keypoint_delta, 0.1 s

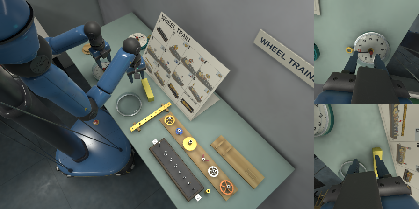R -114 872 622, 0 100 0, 92 0 38, 50. L -291 872 723, 0 100 0, -75 0 -67, 50. Base. Camera 955, -1 88 47, 100 1 0

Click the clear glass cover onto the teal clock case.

R501501501500499500500499500 L500501501501499500501500500 B496501473
